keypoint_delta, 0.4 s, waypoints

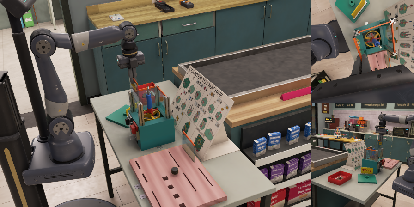R -147 698 1440, 1 100 0, 93 0 36, 3. Base. Camera 1805, -4 50 87, 100 7 0

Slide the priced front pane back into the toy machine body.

R500558500503501501495501498 B500500500
